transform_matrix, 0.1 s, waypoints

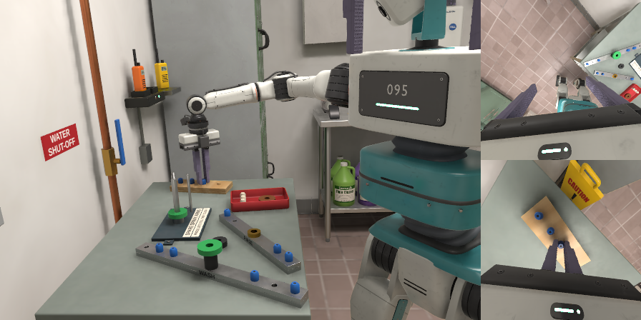R 289 -668 35, 0 0 -100, -100 0 0, 16. L 381 206 455, 0 -1 -100, 29 -96 1, 128. Base. Camera 787 524 459, -46 -85 -27, -87 49 -6
right matrix: -0.002 -1.000 -0.003 0.289 -1.000 0.002 -0.003 -0.668 0.003 0.003 -1.000 0.035; gripper: 0.016
left matrix: 0.956 0.292 -0.002 0.381 0.292 -0.956 -0.006 0.206 -0.003 0.005 -1.000 0.455; gripper: 0.128
base: 0.000 0.000 0.000

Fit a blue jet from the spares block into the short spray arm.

right matrix: -0.002 -1.000 -0.002 0.289 -1.000 0.002 -0.005 -0.668 0.005 0.002 -1.000 0.035; gripper: 0.000
left matrix: 0.956 0.292 -0.002 0.381 0.292 -0.956 -0.006 0.206 -0.003 0.005 -1.000 0.456
